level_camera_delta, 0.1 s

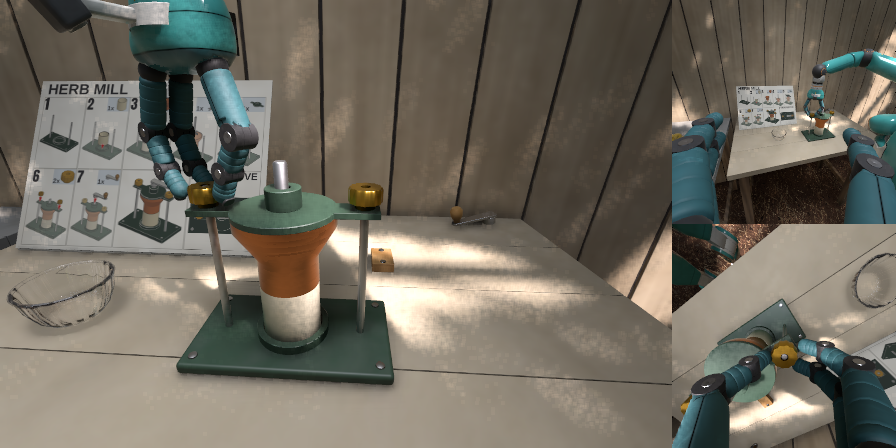R -113 67 252, 0 100 -2, -83 1 55, 25, tips 0 -22 145, 12 24 147, -12 16 145. L -456 -140 -161, 35 11 93, 94 0 -35, 126, tips 0 75 145, 12 -74 147, -12 -74 147. Base. Head -26 23. Camera 235, 0 39 92, 100 0 0

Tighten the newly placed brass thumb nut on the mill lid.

R500500498500499500513t500495500i500503500m500514501 L500500500 B500500500 E501500
